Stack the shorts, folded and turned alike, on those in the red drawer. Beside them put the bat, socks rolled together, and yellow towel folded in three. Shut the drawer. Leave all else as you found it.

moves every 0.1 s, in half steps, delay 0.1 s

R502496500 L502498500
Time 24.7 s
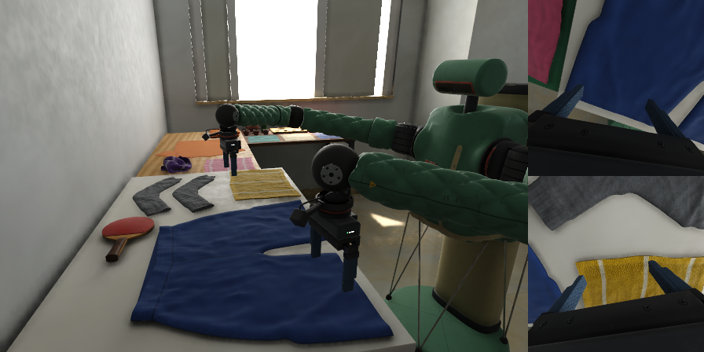C519 R465595551500600500466500594110e540555653 L531598388500600500466500594110e650561348

R502494500 L502496500
R502488500e493496488 L502488500e486496505
R502480500e493488488 L502480500e486486505
R504472501e493478488 L502472500e486478505
R504466501e493472488 L504466501e486472505
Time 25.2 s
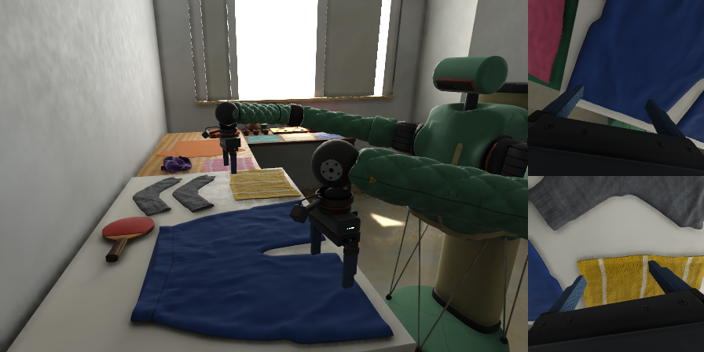C519 R465592551500600500466500594110e540553653 L531595387500600500466500594110e650559348

R502456500e491464486 L502456500e486464505
R502448500e491460486 L502450500e486460505
R502444500e491456486 L502444500e485458504
R502440500e492454484 L502438500e484454506
R502450500e491462486 L501450502e486460505
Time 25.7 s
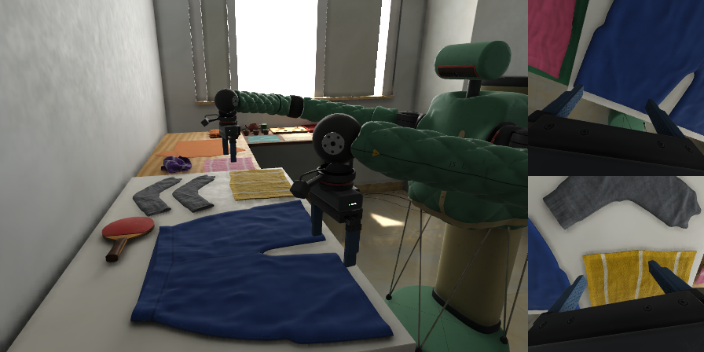C519 R465580551500600500466500594110e540542653 L531583387500600500466500594110e650548348

R502456500e491464486 L501456502e486464505
R502458500e491462486 L502458500e486464505
R502454500e491462486 L502454500e486462505
R502450500e491460486 L502452500e486460505
R502452500e491460486 L502452500e486460505
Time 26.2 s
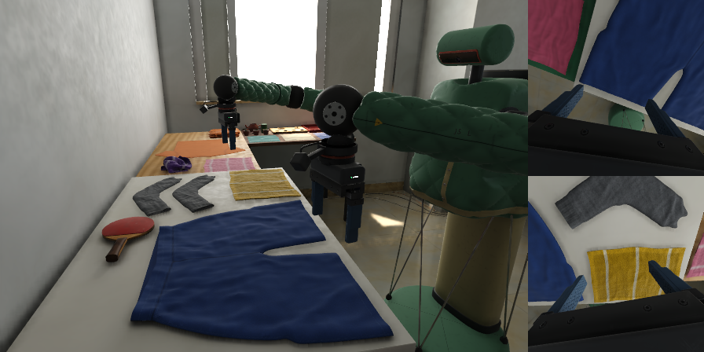C519 R465568551500600500466500594110e540531653 L531571387500600500466500594110e650536348

R504452501e491460486 L504452501e486460505
R502452500e491460486 L502452500e486458505
R502450500e491456486 L502450500e484456506
R502450500e491456486 L502450500e484458506
R504450501e491458486 L501450502e485460504
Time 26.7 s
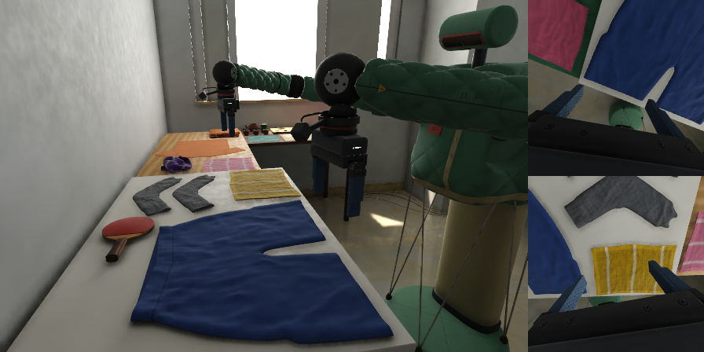C519 R465556551500600500466500594110e540518653 L531558387500600500466500594110e651524348

R502450500e491460486 L502452500e485458504
R502452500e491460486 L504452501e486458505
R502452500e491458486 L504452501e486458505
R504450501e491456486 L502448500e484458506
R502450500e491458486 L502450500e484458506
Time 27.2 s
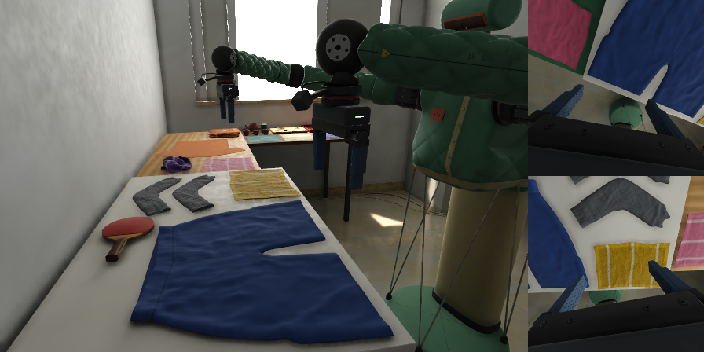C519 R465543551500600500466500594110e540506653 L531546387500600500466500594110e651512348

R502452500e492458484 L501452502e484458506
R502458500e492466484 L502458500e484464506
R502462500e492472484 L502462500e483472504
R502460500e489468485 L502460500e485468504
R504452501e491460486 L502454500e484460506
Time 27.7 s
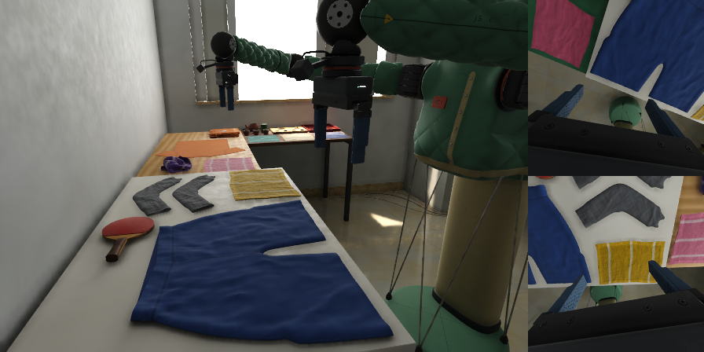C519 R465533551500600500466500594110e540495653 L531535387500600500466500594110e651501348

R504452501e491460486 L504452501e484460506
R504456501e492462484 L503456503e485462504
R502462500e490464483 L503462503e484464506
R502468500e490468483 L502470500e484468506
R502478500e490480483 L502478500e484480506
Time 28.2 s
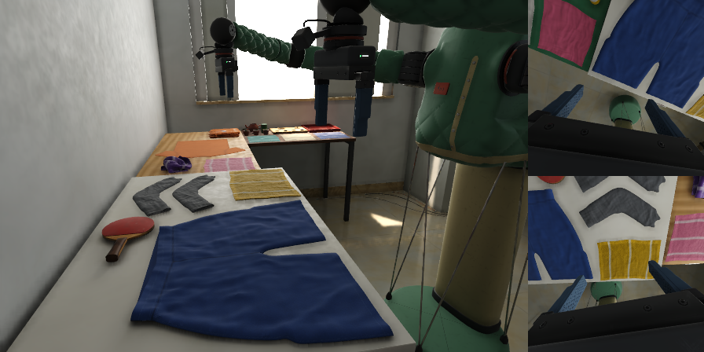C519 R465522551500600500466500594110e540483653 L531525388500600500466500594110e651489348

R502486500e490492483 L502484500e484492506
hold
hold
hold
B500502499
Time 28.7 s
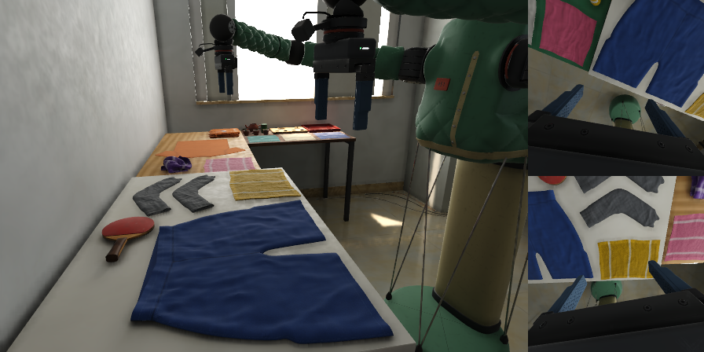C519 R465520551500600500466500594110e540480653 L531523387500600500466500594110e651486348

L504496501 B500509496
B500519492
B500529488
B501538484
B501546481
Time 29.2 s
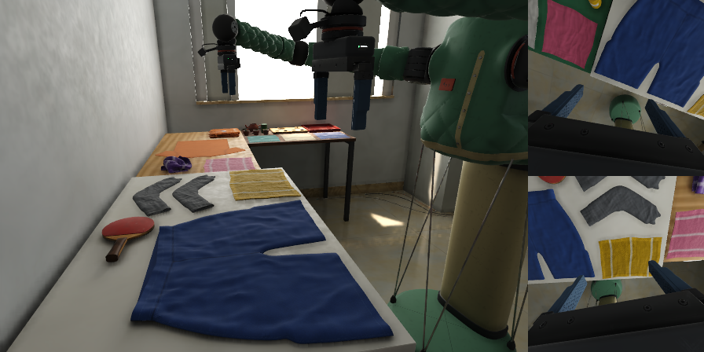C519 R468520549500600500469500595110e545480649 L530522384500600500469500595110e650486342

B501552478
B501557476
B501558475
L502496502 B501557476
B501556477
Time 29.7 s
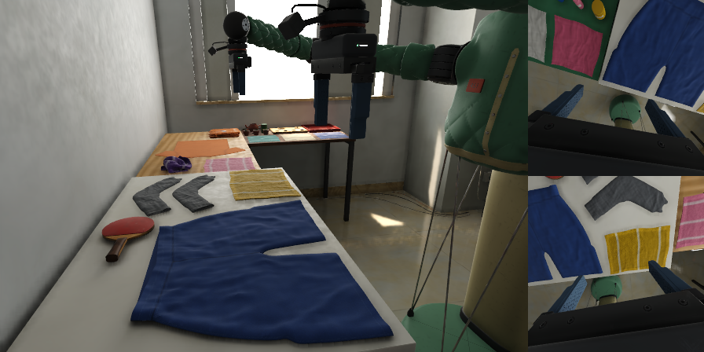C519 R479520540500600500477500597110e563480635 L526523370500600500477500597110e642486321

B501551479
B501545481
B501536485
B500527489
B500516494
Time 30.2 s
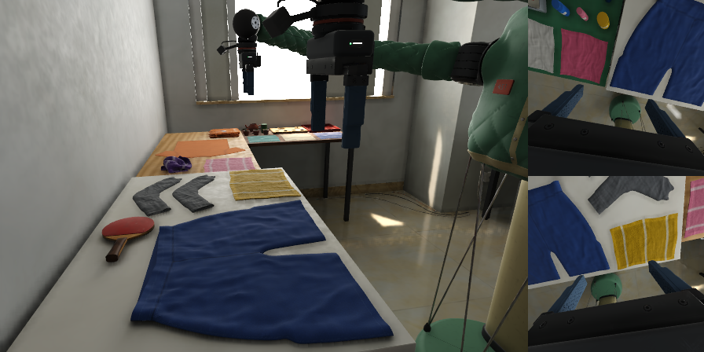C519 R487520532500600501484499599110e578480621 L522523359500600500484500599110e633486301

hold
hold
hold
hold
hold
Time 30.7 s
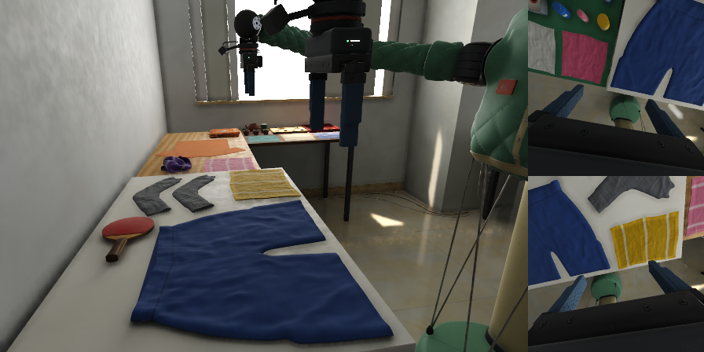C519 R487520532500600500484500599110e580480618 L522522359500600500484500599110e632486298

hold
hold
hold
hold
hold
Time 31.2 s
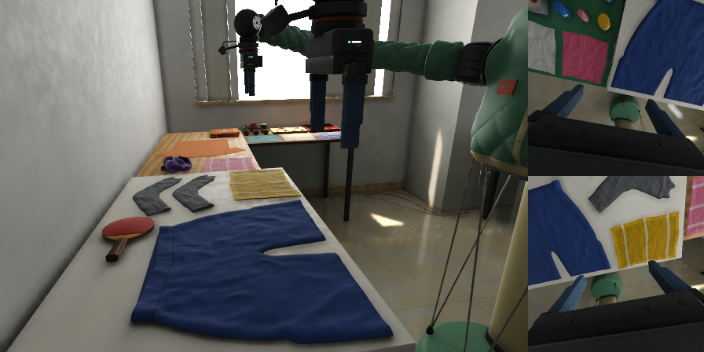C519 R487520531500600500484500599110e580480618 L522523358500600500484500599110e632486298

E505511
E514531
E523551
E525554
E518539
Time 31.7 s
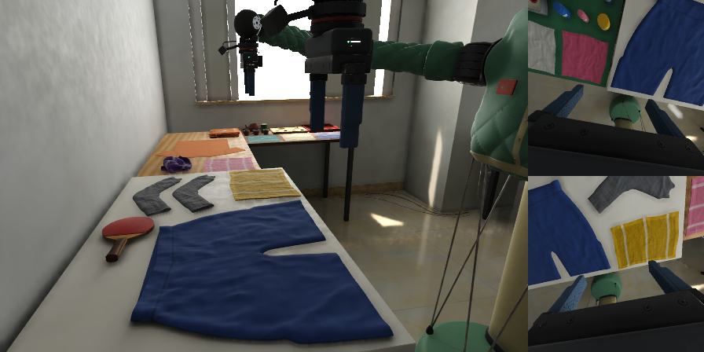C519 R487520532500600500484500599110e580480618 L522523359500600500484500599110e632486298

hold
hold
hold
hold
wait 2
R511504496500496502500
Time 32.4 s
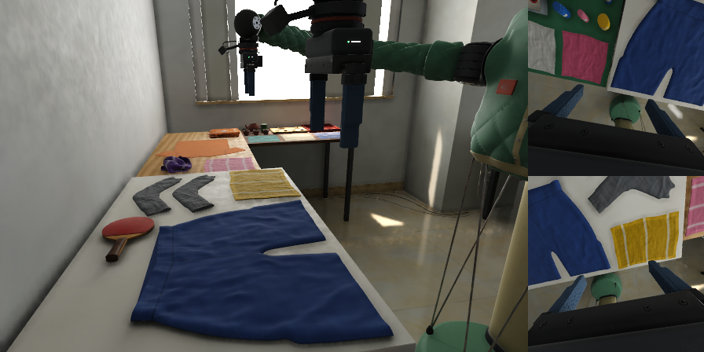C519 R487520532500600500484500599110e580480618 L522523359500600500484500599110e632486298

R521512493499492506496
R532520489500488510500
R539526486500482512491
R548536481500478514500
R554544478501474516496
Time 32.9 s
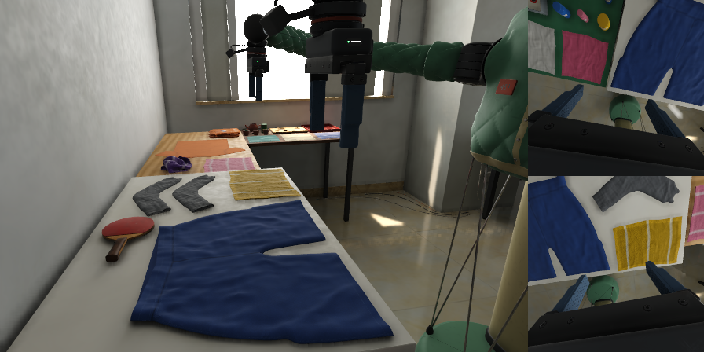C519 R493524529494600500475498597101e583482622 L522523359500600500484500599110e632486298

R558548477501474516500
R559550475501474516495e514518516
R558554477503472519500
R559554475503472519496
R556556476503474517500
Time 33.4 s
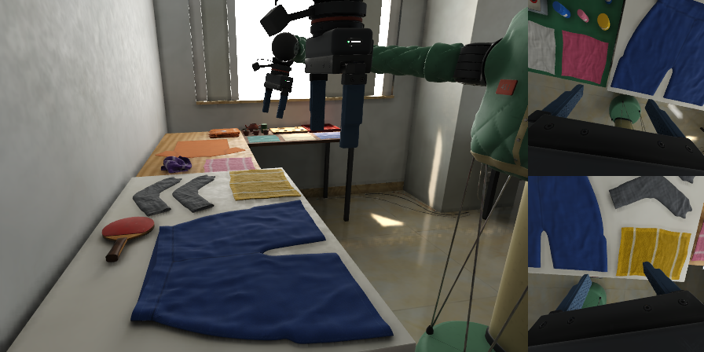C519 R507538523478598499453491588092e590487630 L522523359500600500484500599110e632486298

R554556476505474517495
R554560478507474519500
R556560478507474519495
R556564476507472517500e500524500
R554564476507474517495
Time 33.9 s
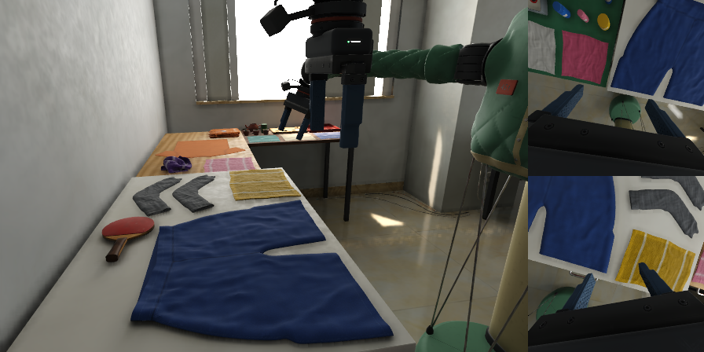C519 R522554517462592497436477573078e594495634 L522523359500600500484500599110e632486298

R552566478509474518500
R552568478509474518494 L502496500
R552570478509474518500
R552572480511476518495e486536486
R550574480511476518500e484534485
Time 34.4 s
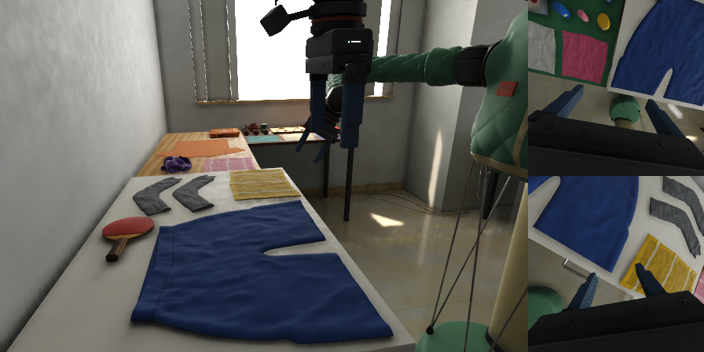C519 R535573510449586493426460554067e595503635 L522523359500600500484500599110e632487298

R550578480511476518495
R550580480513476518500
R546578481513476518497
R543580483515478519500e476550470
R541576484517480519496e473548465
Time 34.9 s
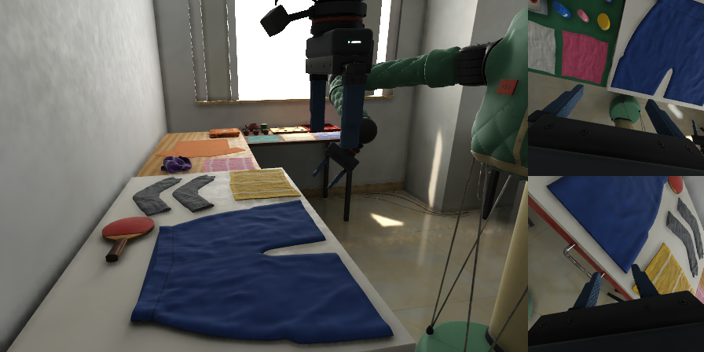C519 R548594505437577490425442531054e591515631 L522523359500600500484500599110e632486298

R537576486517480519500e477554464
R534576487517480521497e479556464
R532576487517480521500e478556458
R530572489517482521500e478552458
R524564490515484519500
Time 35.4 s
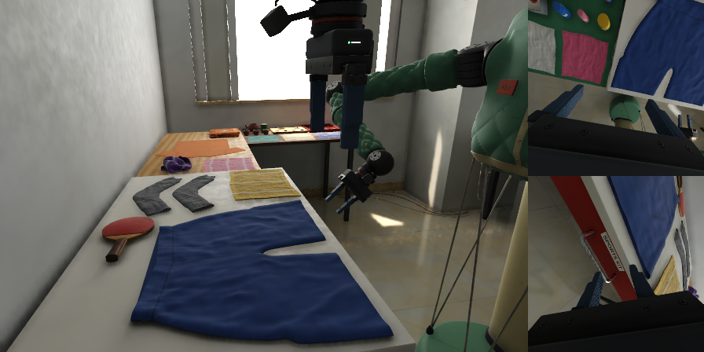C519 R557615501426566489433426507047e586528622 L522523359500600500484500599110e632486298

R519552493514488514497
R515538496511492510500
R511526498507494507500
R508514499503496505500
hold
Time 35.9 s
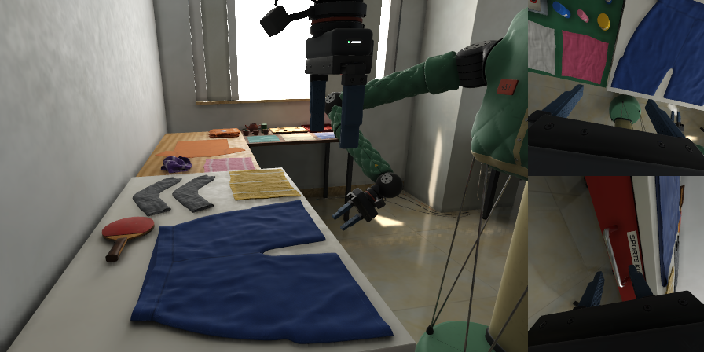C519 R562628499419558487443418492044e584538615 L522523359500600500484500599110e632486298

hold
hold
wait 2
R500496502
hold
R502496502
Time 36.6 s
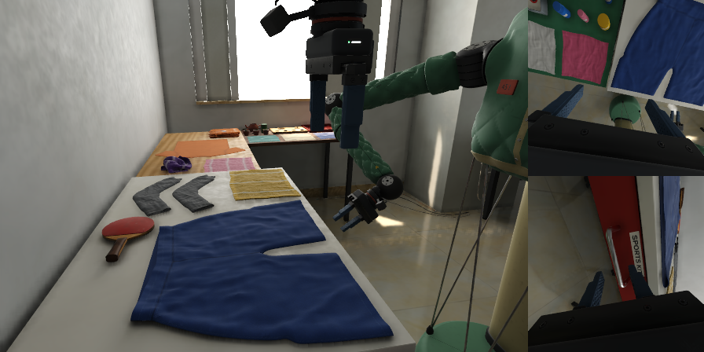C519 R562629499419557487443418491044e584539615 L522523358500600500484500599110e632486298

hold
hold
R492504499
R482512497500500500497e488498486
R470520495e485500479
R460526494e485502479
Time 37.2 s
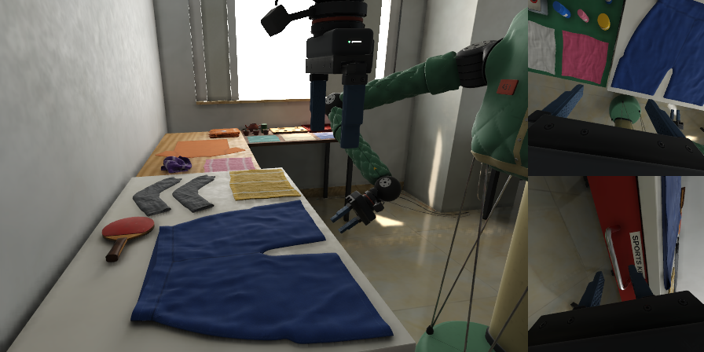C519 R559631498419557487443418491044e583539614 L522523359500600500484500599110e632486298

R458528495e487506478
R458528495
R466524497
R478516499
R490506500
